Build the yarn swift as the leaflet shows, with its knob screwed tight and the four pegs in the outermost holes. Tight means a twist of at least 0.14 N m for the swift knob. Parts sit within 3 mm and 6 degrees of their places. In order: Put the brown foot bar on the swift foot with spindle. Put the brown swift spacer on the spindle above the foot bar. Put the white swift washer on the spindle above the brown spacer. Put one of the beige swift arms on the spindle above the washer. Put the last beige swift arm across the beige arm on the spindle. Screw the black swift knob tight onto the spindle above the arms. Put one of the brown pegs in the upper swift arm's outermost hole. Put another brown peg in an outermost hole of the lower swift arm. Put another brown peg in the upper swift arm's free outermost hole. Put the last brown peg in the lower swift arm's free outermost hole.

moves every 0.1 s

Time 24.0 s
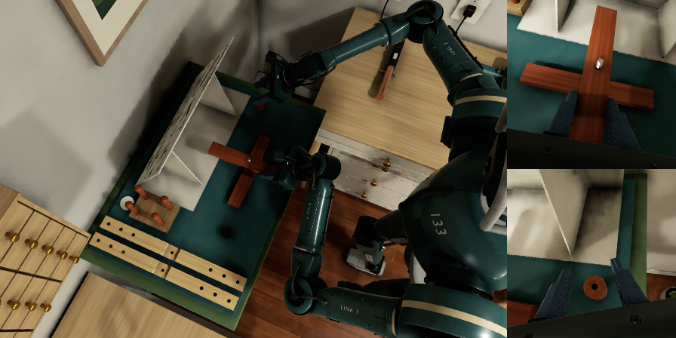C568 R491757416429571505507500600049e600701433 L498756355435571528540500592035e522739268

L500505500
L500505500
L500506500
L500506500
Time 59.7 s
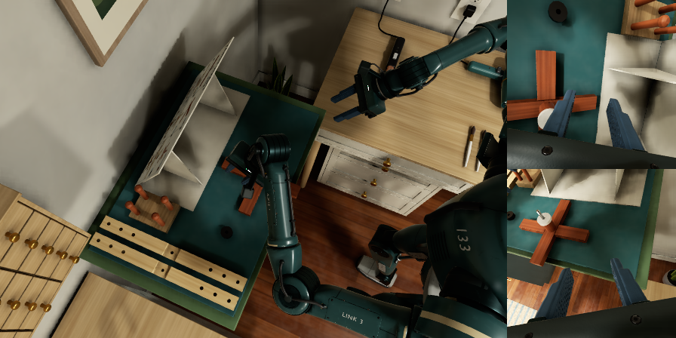C568 R545732387429570496494500600048e653693420 L478738341457590510427459555041e514716266

L467511462485539514500
L465514458484536515500
L465517456484532514500
L466517456485529514500
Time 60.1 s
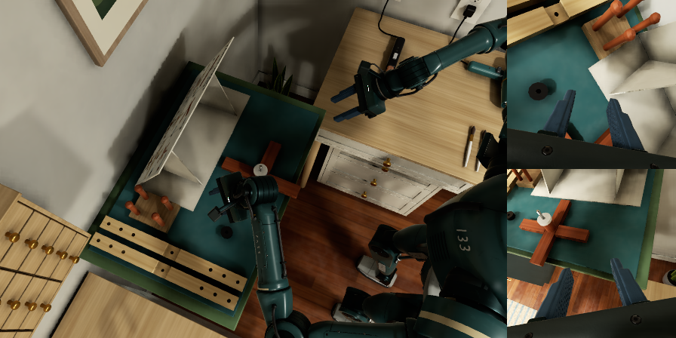C568 R545732387429570496494500600048e653693420 L465743323446583515475466591041e510717244

L466517457486528514500
L467518457486528514500
L468517459486527513500
L470519463487525512500
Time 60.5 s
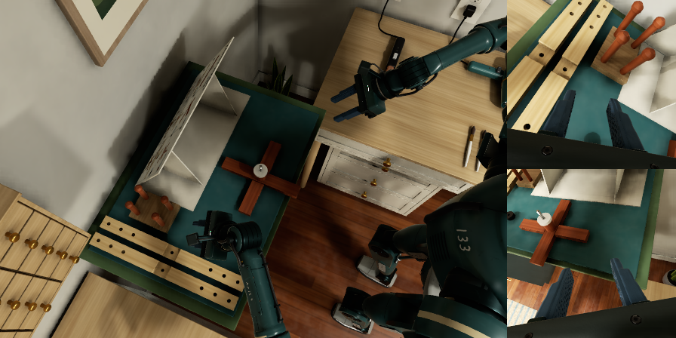C568 R545732387429570496494500600048e653693420 L451750305437575522518486597041e513715223

L475522472490519510500
L481525482493513507500
L488524493
L494518500
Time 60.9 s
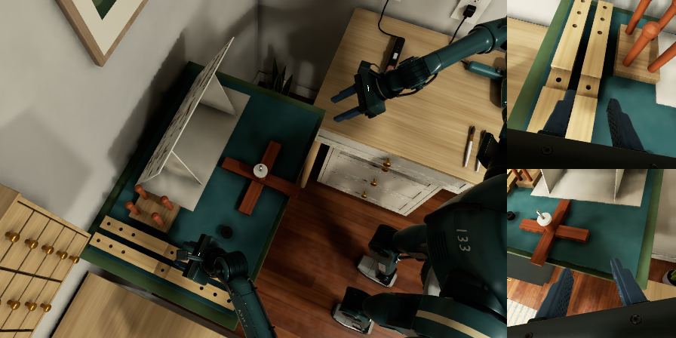C568 R545732387429570496494500600048e653693420 L443760296435571527538500592041e515716216

L498510502500500500500
hold
hold
L498504499500500500500
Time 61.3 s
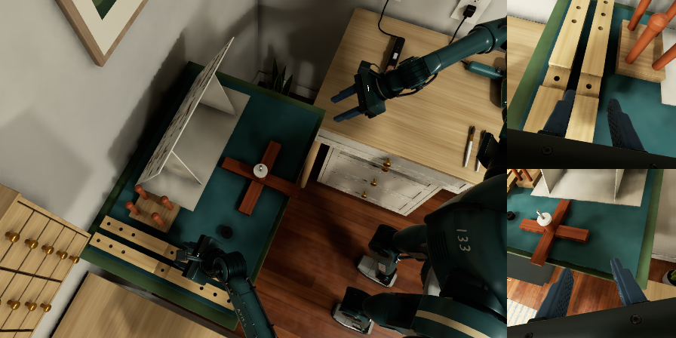C568 R545732387429570496494500600048e653693420 L442763296435571527538500592041e515717217

L495510498500501500500
L496514498
L499515499
L501515500
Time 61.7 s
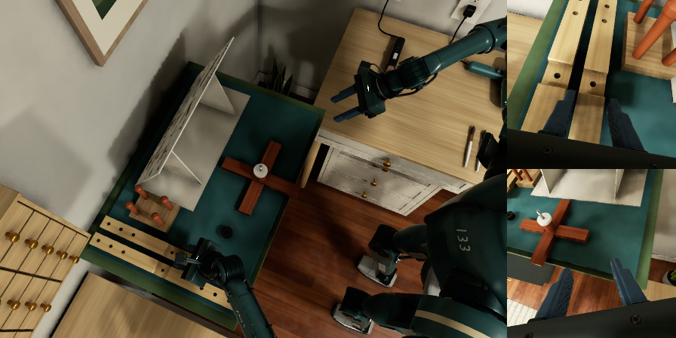C568 R545732387429570496494500600048e653693420 L441768296435571528539500592041e516719217

L501512500
L500507500
L500503500
hold
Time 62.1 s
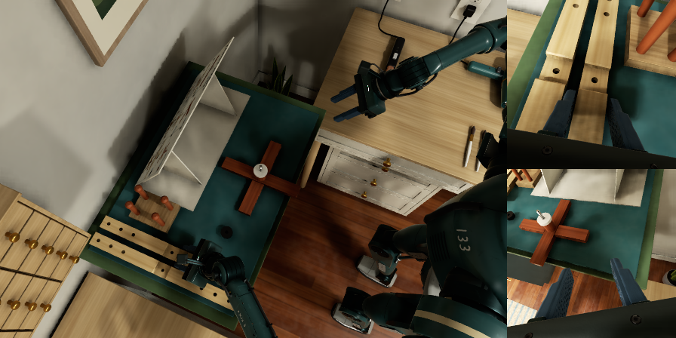C568 R545732387429570496494500600048e653693420 L441771296435571528539500592041e516720218

L500500500499500500460
L500500500
hold
hold
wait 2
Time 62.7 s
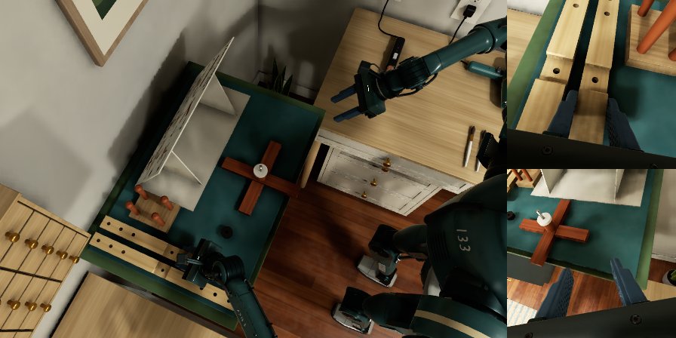C568 R545732387429570496494500600048e653693420 L441771296435571527539500592036e516720218

L500488500
L502474499
L508459495501500500500
L516451491
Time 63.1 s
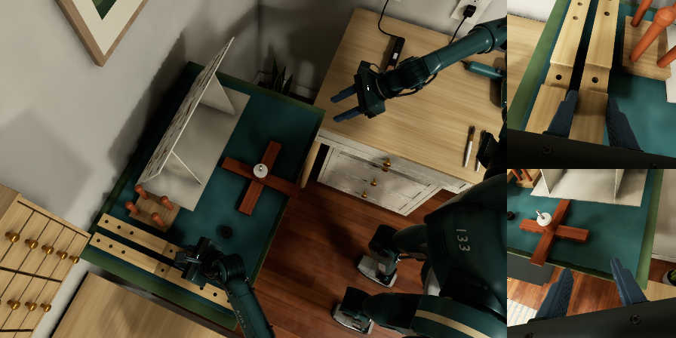C568 R545732387429570496494500600048e653693420 L443762295435571527539500592036e516716215

L521448488
L524448487
L531455485501504501500
L539465485501510500500
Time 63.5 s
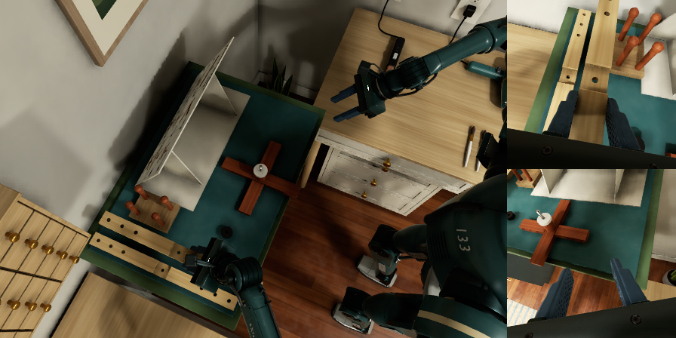C568 R545732387429570496494500600048e653693420 L454742290436571529541500591036e518708205

L547479485500516500500
L553490488500521500500
L556500498500523500500
L555503512500521500500
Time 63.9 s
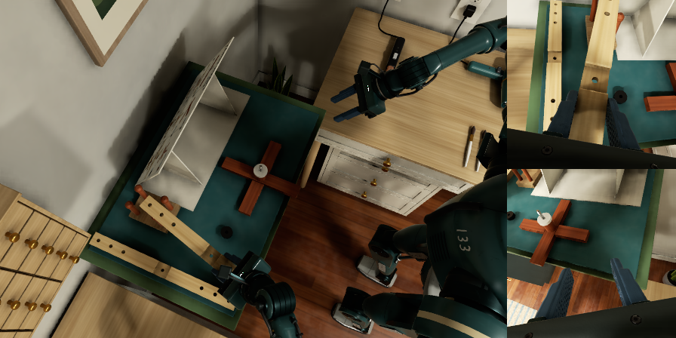C568 R545732387429570496494500600048e653693420 L475736286446571546564500576036e528702190

L550506528500517500500
L541507541501514500500e485509520
L530507550501513499500
L520505555501512500500
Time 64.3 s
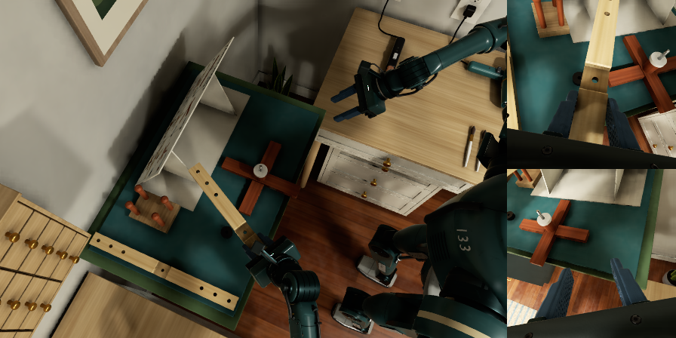C568 R545732387429570496494499600048e653693420 L492739302457571557580500560036e523705197

L509505558500512500500
L501504557500512500500
L496503552500512500500
L495502545501510500500
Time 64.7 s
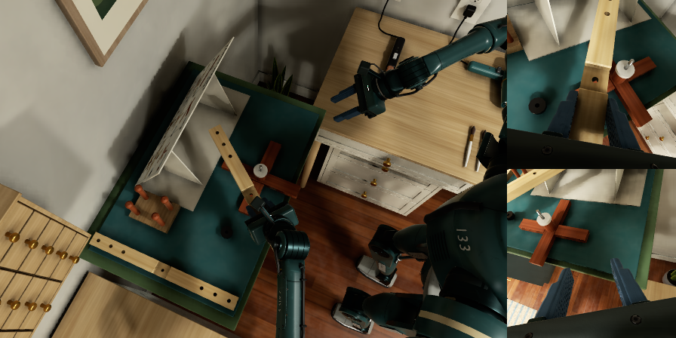C568 R545732387429570496494500600048e653693420 L493741326468571563589500545036e513711217

L495501535501508500500
L496501524501505501500
L497500511501502501500
L499500503
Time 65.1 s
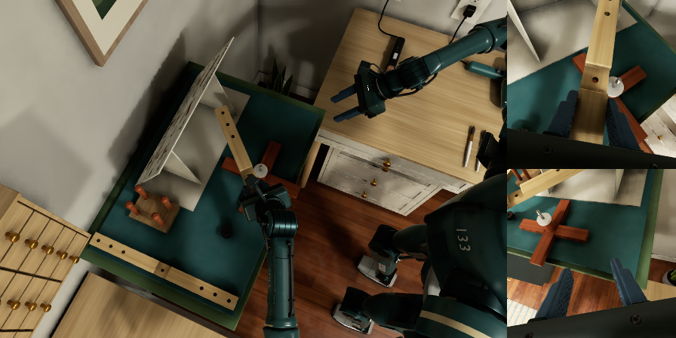C568 R545732387429570496494500600048e653693420 L491742337473571565593500538036e511712227

hold
hold
L507500507
L514501515500501500500
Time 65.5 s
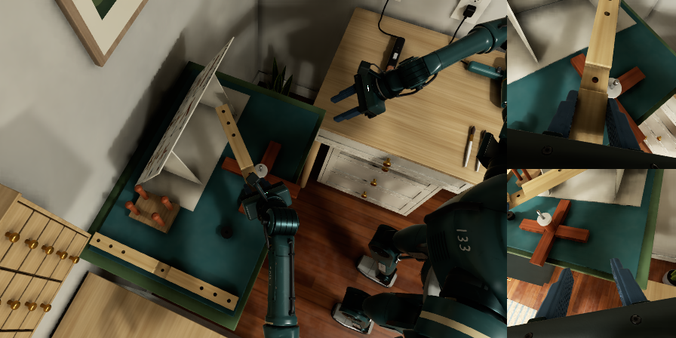C568 R545732387429570496494500600048e653693420 L493742339473571566593500538036e510712228

L518502521
L518503522501501500500
L513507515501501500500
L507510507
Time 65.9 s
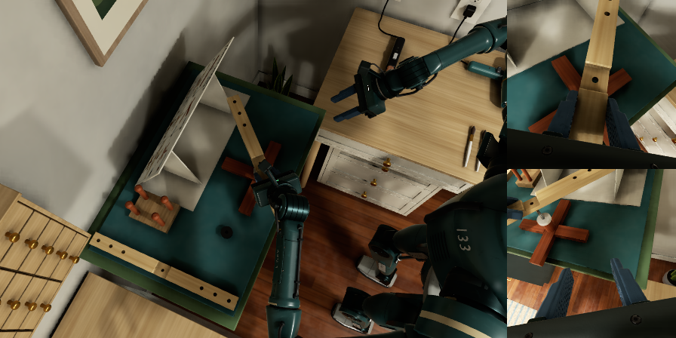C568 R545732387429570496494500600048e653693420 L498744347474571566593500537036e510714236

L503507502
hold
hold
hold
L500500500
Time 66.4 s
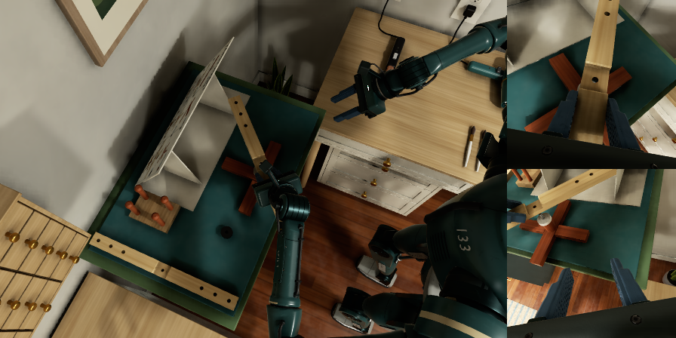C568 R545732387429570496494500600048e653693420 L499746347474571566593500536036e510715236

L500502500
L500504500
L500505500
L500505500
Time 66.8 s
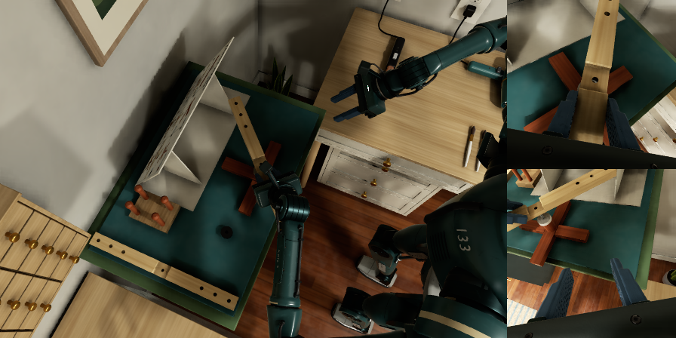C568 R545732387429570496494500600048e653693420 L499747347474570566593500536036e510716236

L500500500
hold
hold
hold
hold
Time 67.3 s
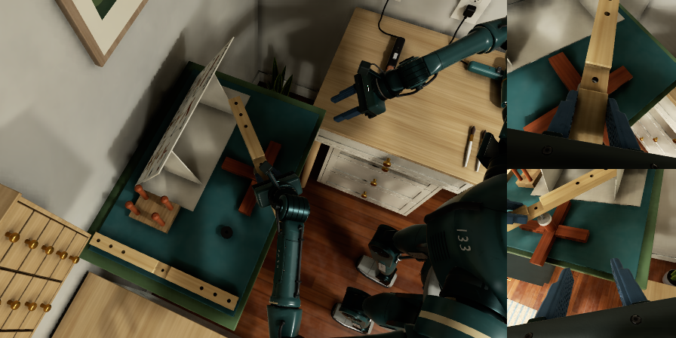C568 R545732387429570496494500600048e653693420 L499747347474570566593500536036e510716236

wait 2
L498500500
L497500500
L499500499
L502500497
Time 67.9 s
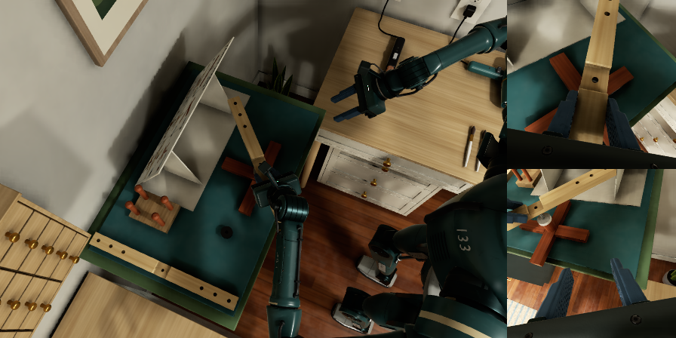C568 R545732387429570496494500600048e653693420 L498747347474570566593500536036e510716236

L503500499
L501499504
L499499503
L498499498
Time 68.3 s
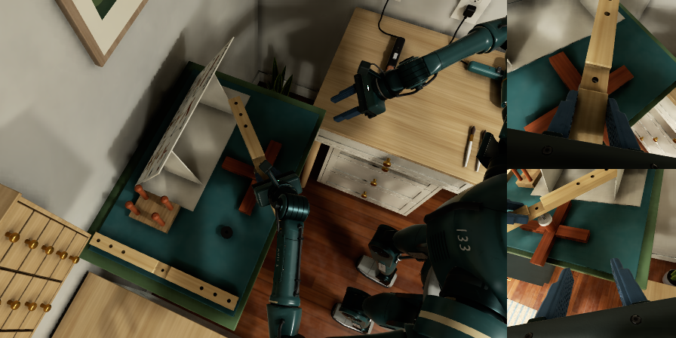C568 R545732387429570496494500600048e653693420 L499747347475571566593500536036e510716237

L500500497
L503500500
L502501502
L498501502
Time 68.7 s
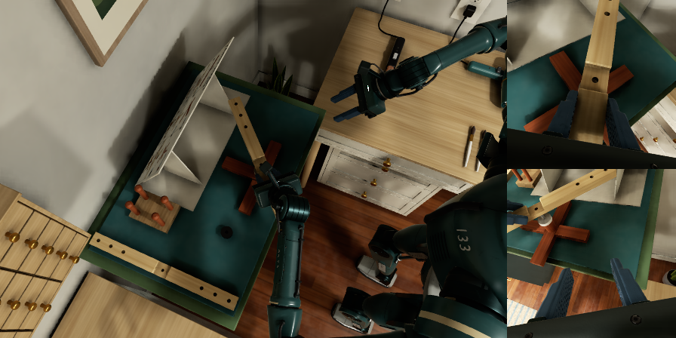C568 R545732387429570496494500600048e653693420 L499747347474571566593500537036e510716236

hold
L500500499
hold
hold
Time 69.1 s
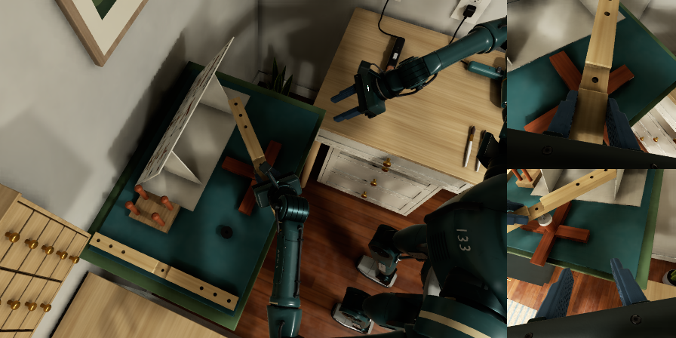C568 R545732387429570496494500600048e653693420 L499748347475571566593500536036e510716236

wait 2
L500502500
L501504500
L501506500
L500506500
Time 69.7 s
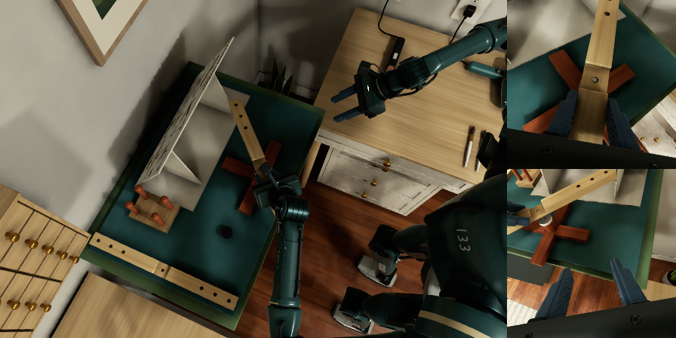C568 R545732387429570496494500600048e653693420 L499749347474571566593500536036e511717236

L500506500
L500506499
L500505500
L500505500500500501500
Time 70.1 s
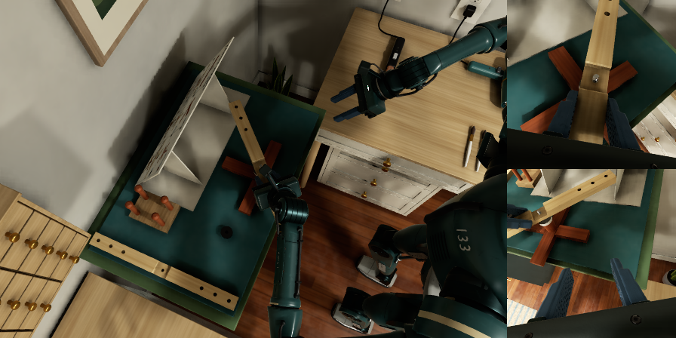C568 R545732387429570496494500600048e653693420 L499752347474571566593500536036e511718236

L501505500
L501506500
L500506500
L500506500500501500500
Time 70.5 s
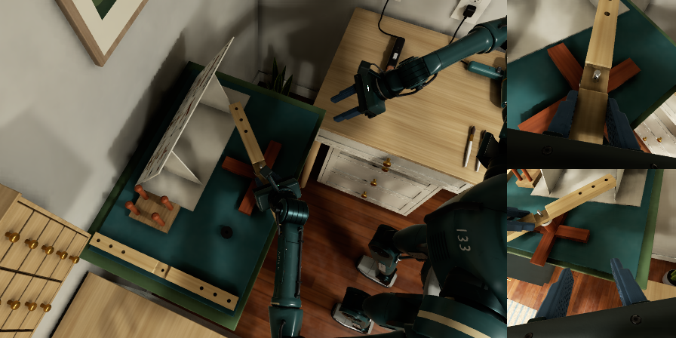C568 R545732387429570496494500600048e653693420 L499755347474571566593500537036e512719236

L500503500
L500500500500500500500
hold
hold
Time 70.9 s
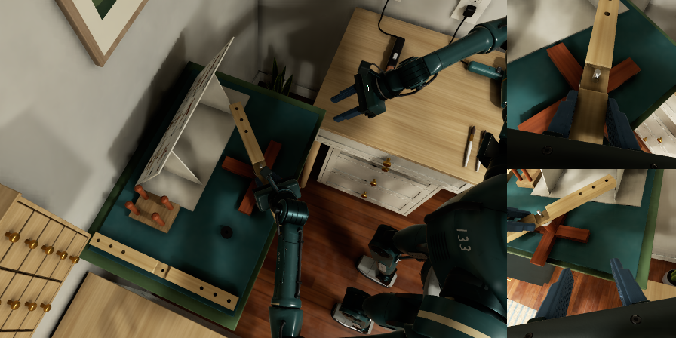C568 R545732387429570496494500600048e653693420 L499755347474570566593500536036e512719236

hold
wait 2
L500500500500500500515
L500500499
L500500499499500500500
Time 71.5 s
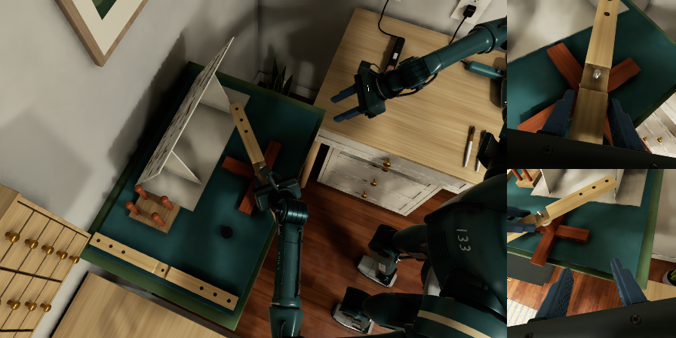C568 R545732387429570496494500600048e653693420 L499755347474570566593500536047e512719236

hold
hold
L501492498
L502481495
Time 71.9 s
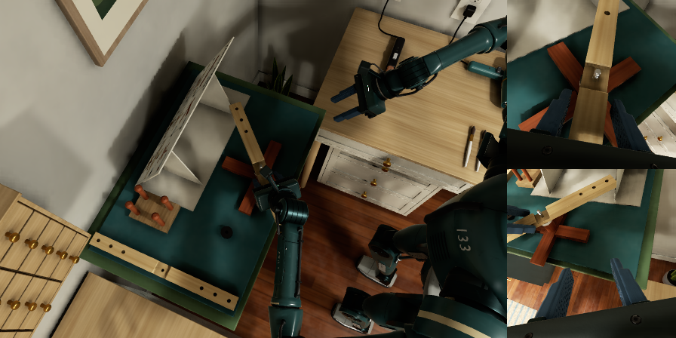C568 R545732387429570496494500600048e653693420 L499754347474571566593501536051e511719236

L500467489500499500500
L496459484500498500500
L482468477500494500500
L464487472500489500500
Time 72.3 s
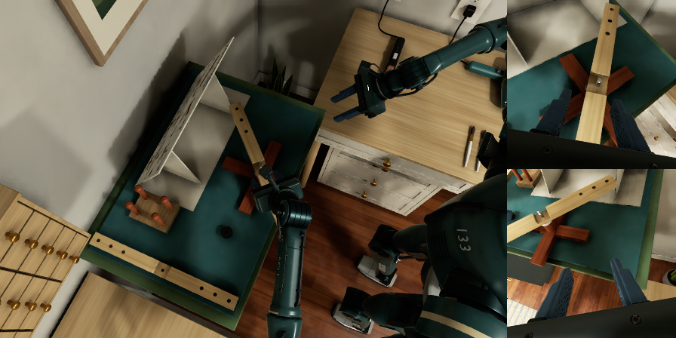C568 R545732387429570496494500600048e653693420 L497739340471571565592501540051e510712230

L453504469500486499500
L451510469500486499500
L451511469500486500500
L451511469500485501500
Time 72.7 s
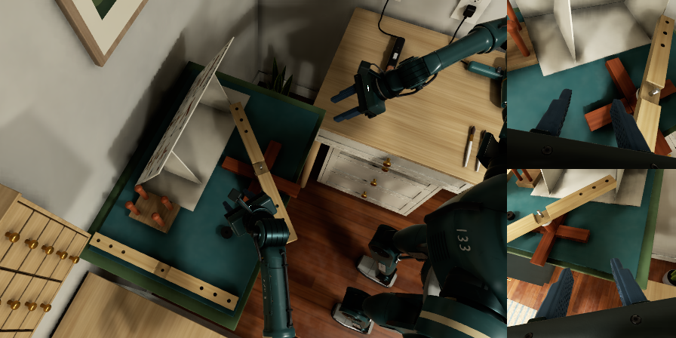C568 R545732387429570496494500600048e653693420 L477742326460571558582500557051e512711221

L451511469499485500500
L451510468499485500500
L451510468500485500500
L452511468500485501500
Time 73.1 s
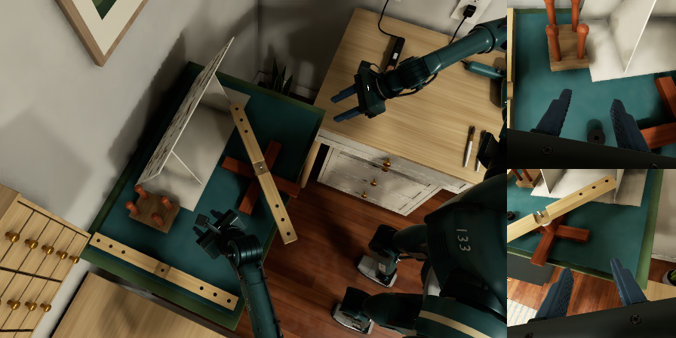C568 R545732387429570496494500600048e653693420 L457746312448571547568500574051e513711217

L451511468500485501500
L453511469500486500500
L453511469500486500500
L455511470499486500500
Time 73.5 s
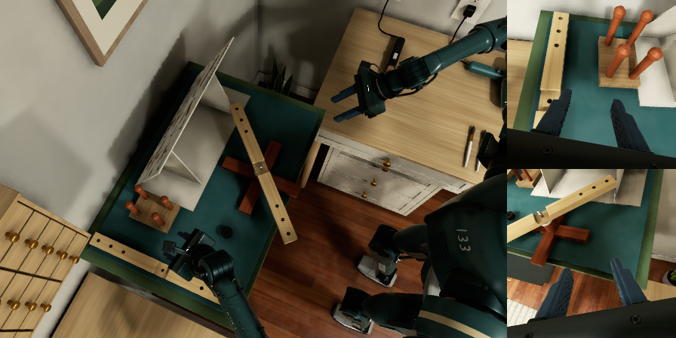C568 R545732387429570496494500600048e653693420 L437751298440571536551500586051e513712217

L461515475499488500500
L470520484500492501500
L481522493500496501500
L489520499
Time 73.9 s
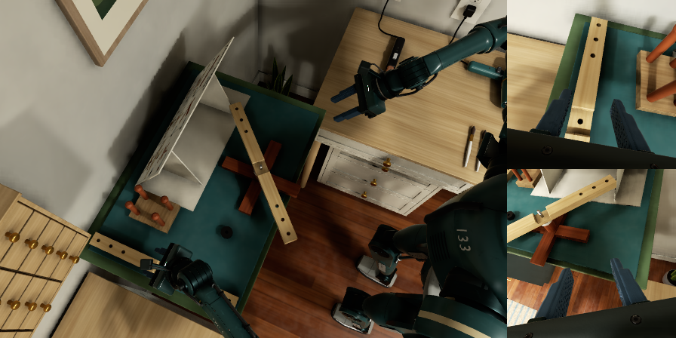C568 R545732387429570496494500600048e653693420 L424759290435571527539500592051e512714222

L496513502
hold
hold
hold
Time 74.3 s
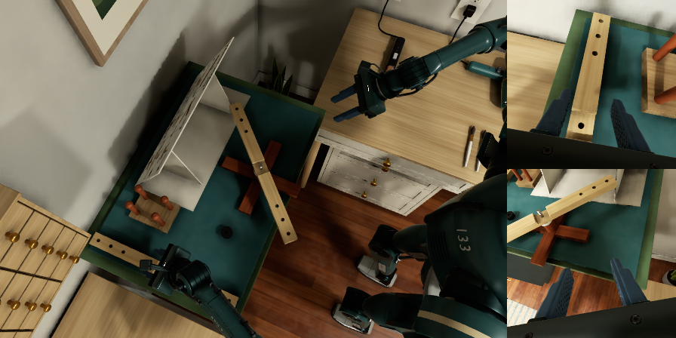C568 R545732387429570496494500600048e653693420 L423762291435571527539500592051e512716224

L496506500
L492511500
L493515500
L497515500
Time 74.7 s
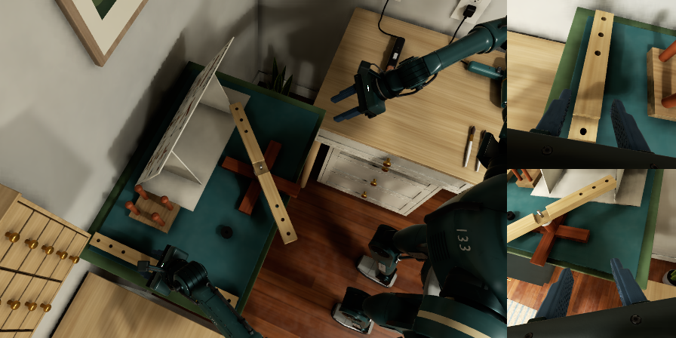C568 R545732387429570496494500600048e653693420 L420766290435571527539500592051e512717227

L500514500
L500512500
L500507500
hold
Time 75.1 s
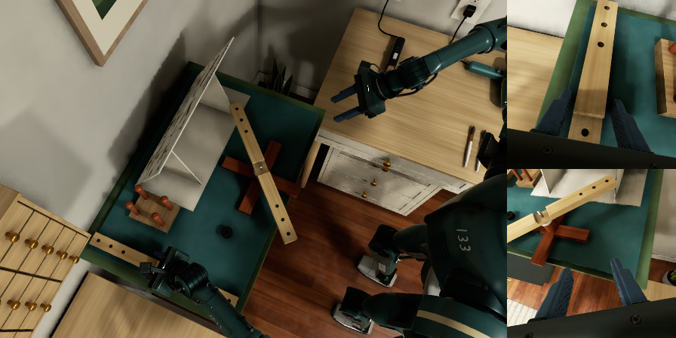C568 R545732387429570496494500600048e653693420 L420770290435571527539500592051e513719228

hold
L500500500500499500460
L500500500500499500460
L500500500500500500460
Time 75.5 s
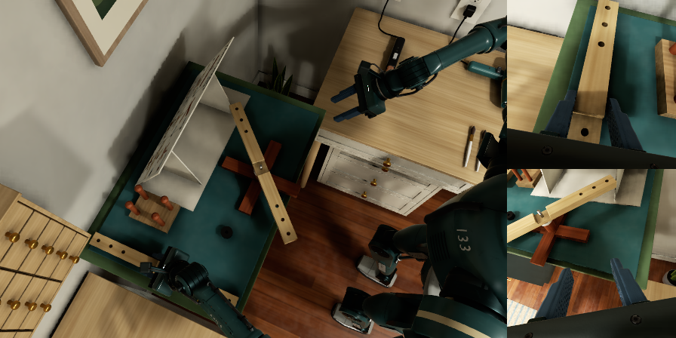C568 R545732387429570496494500600048e653693420 L420770290435571527538500592037e513719228

L500500500500500500461
hold
L500500500
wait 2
R497499495494501501508 L500488500
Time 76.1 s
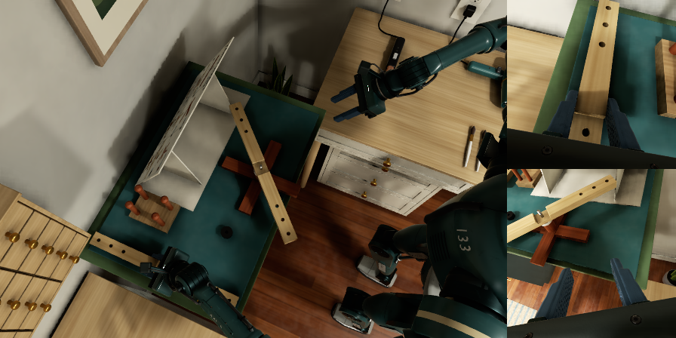C568 R545732387429570496494500600048e653693420 L420770290435571527538500592036e513719228

R493499489487502501500 L503476499
R488498483480504502500 L512463494
R486497480476505503500 L523460488
R485497477474505503500 L530458485
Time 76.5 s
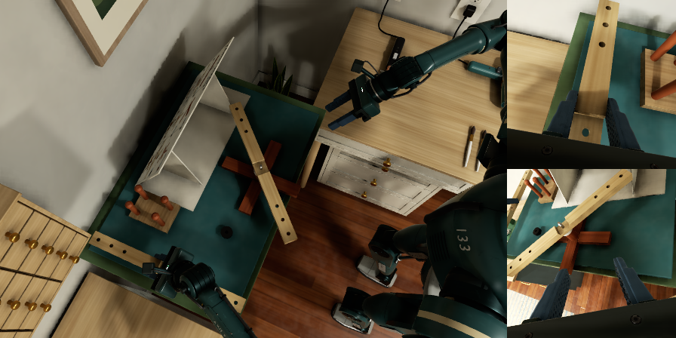C568 R540731379426565479500530595056e650694420 L427756287435571527538500592036e513714220

R484496477473505503500 L535459485501500500500
R484496477472505504500 L538462489505499499500
R484496478472506504500 L541464496510499497500
R484495478473505503500 L542473508517498494500
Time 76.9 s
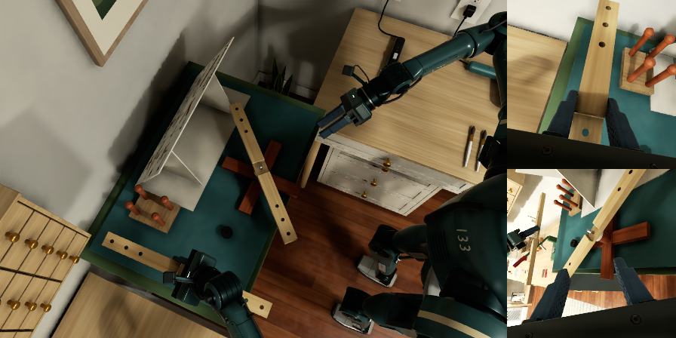C568 R533729369422550462505565576056e646698420 L444740285436569533537491592036e518708205

R484495479473505503500e486508500 L542481518523497492500
R483495478472505503500 L541485524526496491500
R484495479473505504500 L538487525526497491500
R484495479472505504500 L537487526526497491500
